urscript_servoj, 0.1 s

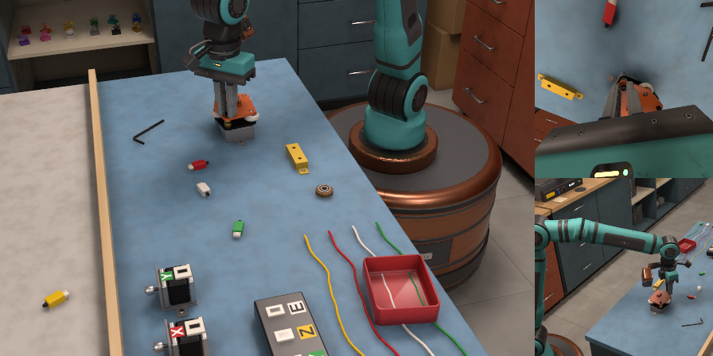R joints 2 9 98 0 72 167, 744 -24 73, 0 0 -100, 18 -98 0, 12. Camera 1588 763 698, -64 -52 -57, -62 78 -2
servoj([0.0434, 0.1562, 1.7119, 0.0027, 1.2642, 2.9199])
rq_move(227)

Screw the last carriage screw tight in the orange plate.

servoj([0.0428, 0.1561, 1.7127, 0.0024, 1.2629, 2.3710])
rq_move(200)
